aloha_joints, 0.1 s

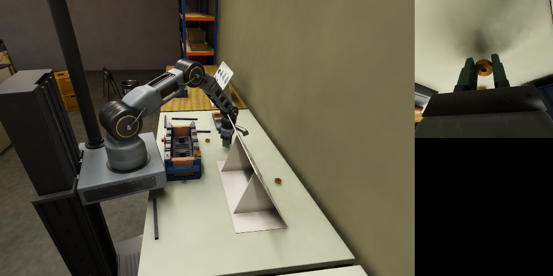R joints -21 62 77 0 41 62, 565 192 38, 0 0 -100, -66 -75 0, 29. Torso joints 579. Base. Camera 97 -736 682, 31 80 -51, 94 -35 2
[-0.363, 1.082, 1.349, 0.004, 0.708, 1.079, 0.30, 0.579, 0.000, 0.000, 0.000]

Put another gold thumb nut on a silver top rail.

[-0.392, 0.974, 1.433, 0.004, 0.732, 0.994, 0.01, 0.579, 0.000, 0.000, 0.000]
